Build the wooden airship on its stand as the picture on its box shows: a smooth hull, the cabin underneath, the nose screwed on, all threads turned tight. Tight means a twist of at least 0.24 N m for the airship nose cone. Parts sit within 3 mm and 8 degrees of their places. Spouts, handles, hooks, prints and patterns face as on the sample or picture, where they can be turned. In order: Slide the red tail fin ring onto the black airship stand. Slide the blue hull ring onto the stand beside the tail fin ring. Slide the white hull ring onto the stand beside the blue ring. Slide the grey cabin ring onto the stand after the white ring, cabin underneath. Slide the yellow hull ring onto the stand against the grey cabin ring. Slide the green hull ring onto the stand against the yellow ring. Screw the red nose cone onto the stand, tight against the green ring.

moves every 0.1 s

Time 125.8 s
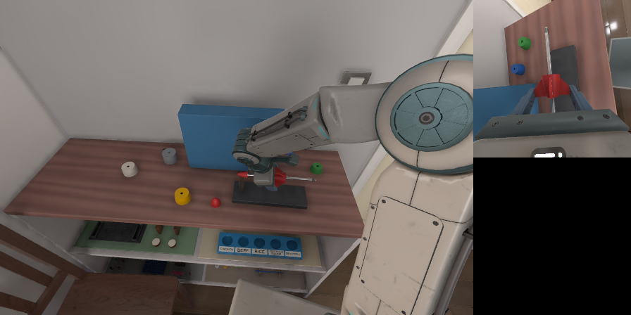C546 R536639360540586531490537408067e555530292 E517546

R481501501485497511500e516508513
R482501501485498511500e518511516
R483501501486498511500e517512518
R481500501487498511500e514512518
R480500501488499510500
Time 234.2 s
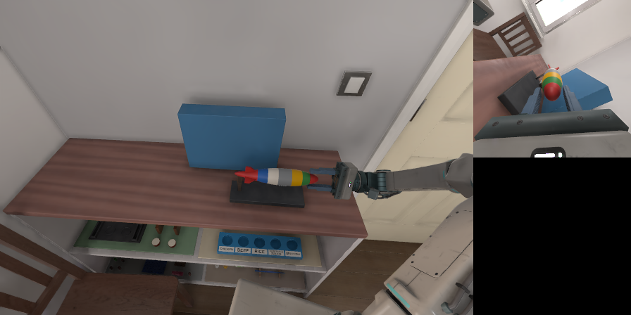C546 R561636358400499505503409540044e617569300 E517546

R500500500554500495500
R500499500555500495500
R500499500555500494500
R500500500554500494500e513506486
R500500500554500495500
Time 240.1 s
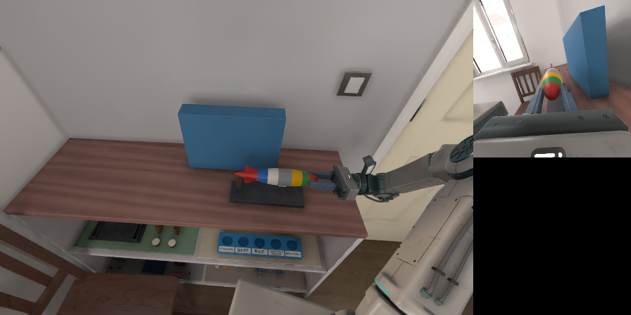C546 R561637357400497509508519598034e608565307 E517546

hold
hold
hold
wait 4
R499498500487500501500
R499498499472500502500
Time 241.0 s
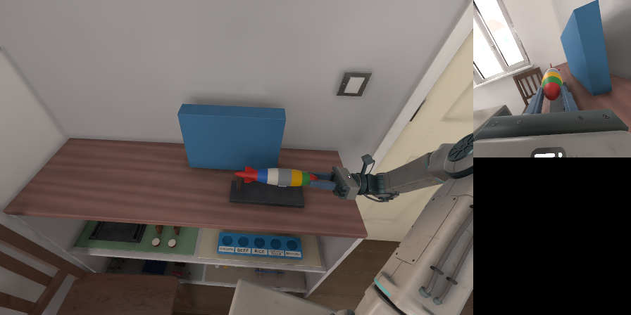C546 R561637357400497509508533594034e607564307 E517546

R499498499460500504500
R499499499452501505500
R500499500447501505500
R500499500446500505504
R499499500447500505500
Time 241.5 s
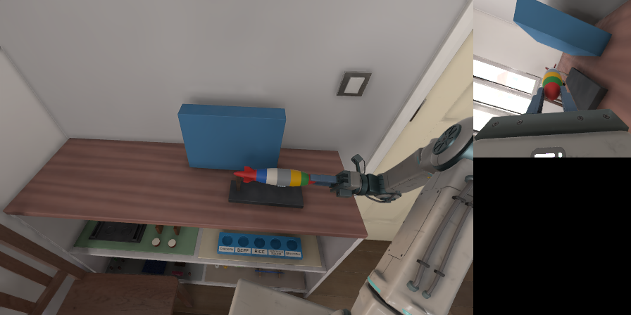C546 R561636357401499512503594533032e601561310 E517546

R499499500448500505500
R500499500455500504500
R500499500465500504500
R500499500480500502500
R499499500492500501500
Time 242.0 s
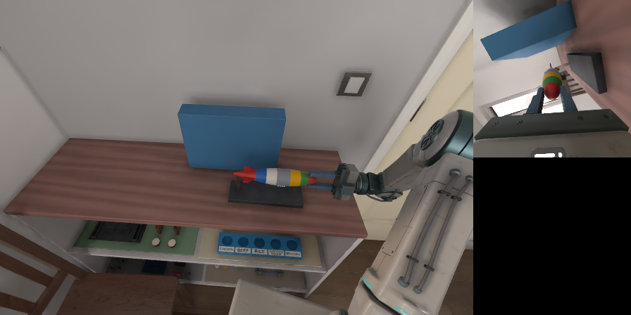C546 R561636357401502512499596473032e596560313 E517546

hold
hold
R500499499489500501500
R500499499480500502500
R500499500484500502500
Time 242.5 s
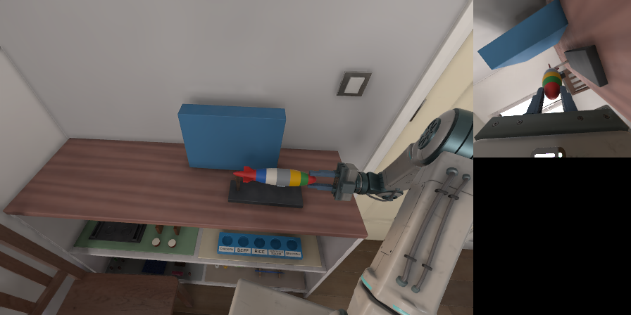C546 R561636357401503512498590457032e595559313 E517546

R500499500493500501500
hold
hold
R500499500500500500500
R500499500500500500518
hold
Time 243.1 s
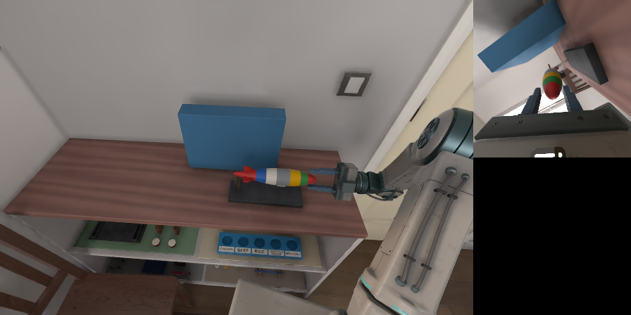C546 R561636357401503511498589455050e595559313 E517546

hold
hold
R500500500500500500530
R503500499
R507499499
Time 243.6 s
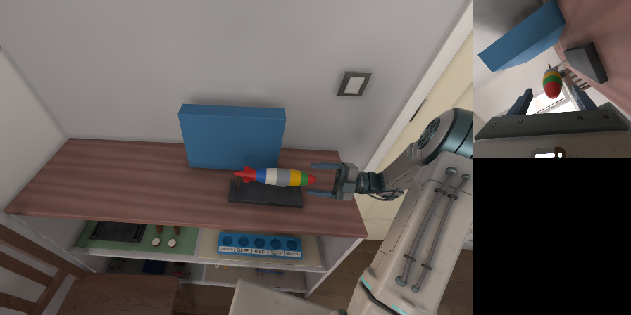C546 R562636357401503511498589455080e595559313 E517546

R514498498
R519496498
R522493497
R522491497
R519491497
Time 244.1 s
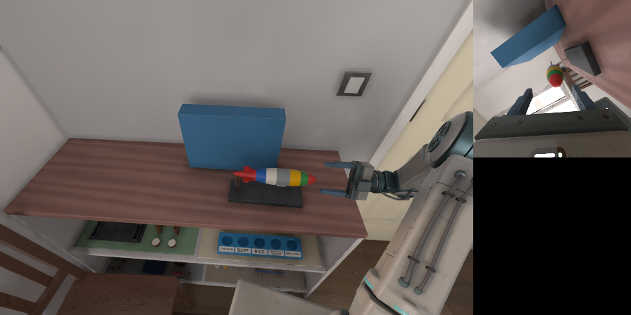C546 R572633356401503511498589455080e598559311 E517546

R515492499e508499493
R510494499e510500492
R505496499e508500493
R502498500
hold
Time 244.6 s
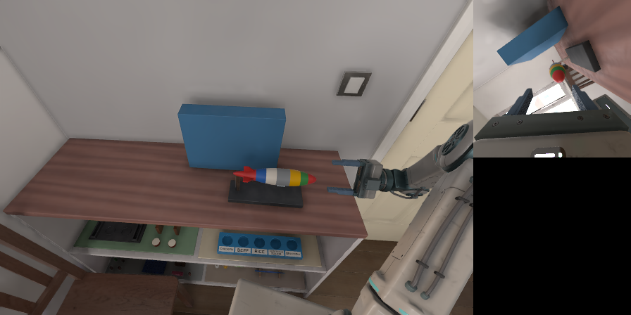C546 R576631356401503511498589455080e602559307 E517546

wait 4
R500501500
hold
hold
hold
R495499497501500499500
R489498495502499496500
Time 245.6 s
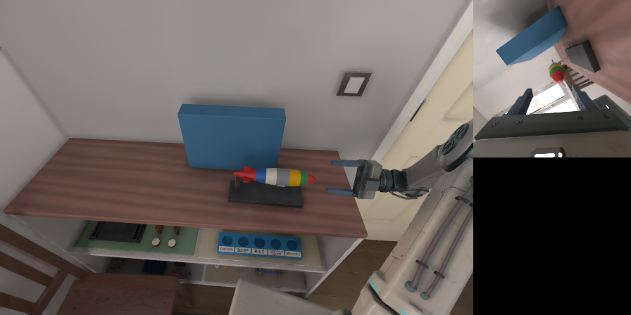C546 R575631355401504512498590456080e601559307 E517546

R485498492504498491500
R483498489505497486500
R481497487506497484500
R479496487507496483500
R476496488507495483500
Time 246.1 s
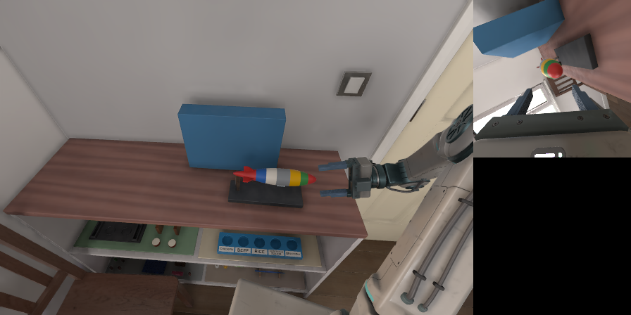C546 R565629349405529508525591466080e590546301 E517546

R474495489507495483500
R470493490507495483500
R468492492508495483500
R466492495508495483500
R465492497509495484500
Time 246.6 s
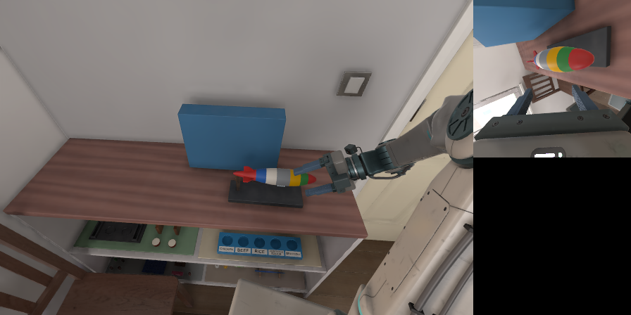C546 R548626345417556506554582483080e572531288 E517546

R465492499509495484500
R466493501509495484500
R468494503510495484500
R472495503510495485500
R475496504510496485500
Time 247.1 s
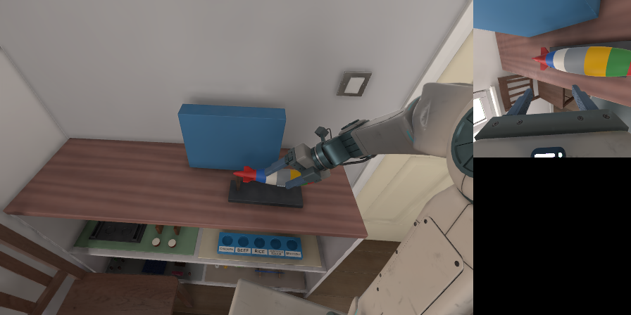C546 R532623346436576511576565502080e558524273 E517546

R478497504510496485500
R481498504510496485500
R484499503509496485500
R486499502508496487500
R487499502507497489500
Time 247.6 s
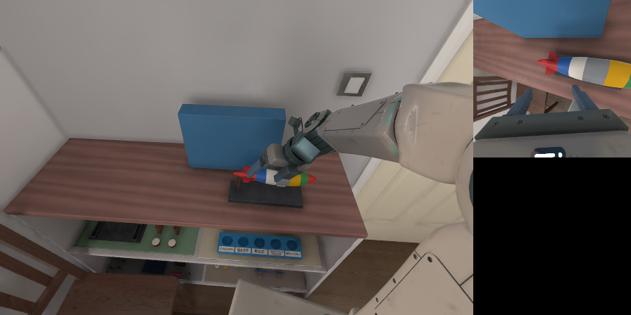C546 R523622347454587520589543516080e552522263 E517546

R489499501505498493500
R491498500502499496500
R495499499
R498499499500500500500
hold
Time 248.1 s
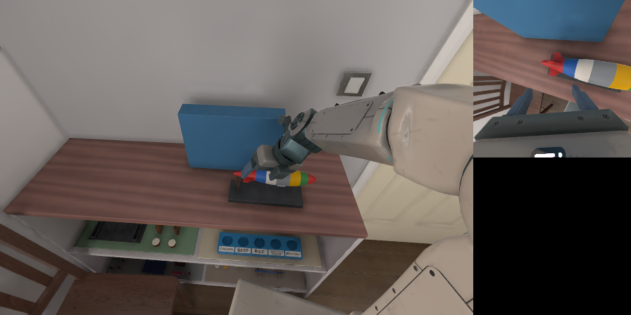C546 R519621347460589523591536520080e550521261 E517546

hold
R500496499
R500490498
R500481496
R500474494
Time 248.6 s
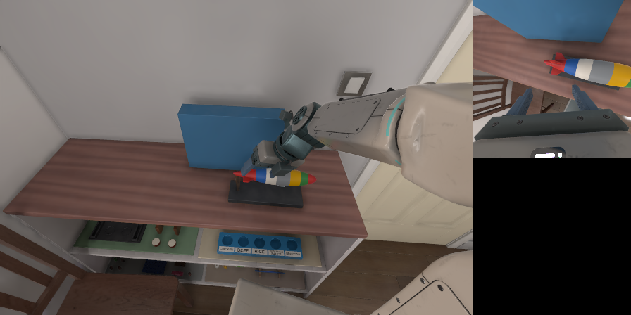C546 R519616346460589523591536520080e550521257 E517546

R499473493
R499477494
R500484496
R500490498
hold
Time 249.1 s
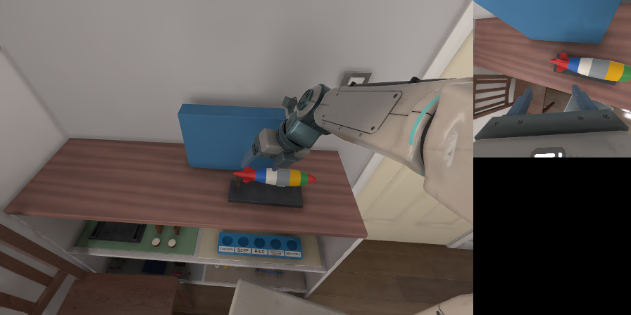C546 R519607344460589523591536520080e549521250 E517546

hold
R500500500
hold
hold
hold
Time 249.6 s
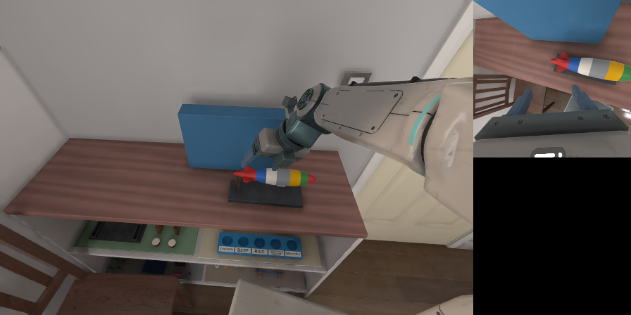C546 R519606344460589523591536520080e549521250 E517546

hold
hold
hold
hold
hold
